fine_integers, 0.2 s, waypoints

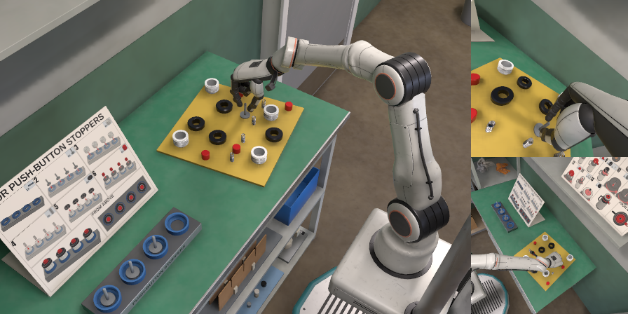R 704 -189 60, 6 1 -100, 100 6 6, 7, tips 22 46 177, 22 87 179, 9 62 106, -14 57 94, -30 55 84. Base. Camera 15 884 1201, 38 -56 -74, -83 -56 0
70351,-18881,6012,21252,22594,732,685,2160,4633,17679,2205,8695,17863,910,6201,10556,-1369,5733,9386,-3049,5544,8421,0,0,0

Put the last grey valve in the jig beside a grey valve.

70351,-18883,6077,21227,22561,632,0,2160,5233,17680,2316,7947,17869,905,6205,10570,-1370,5738,9387,-2988,5567,8363,-9,-26,8
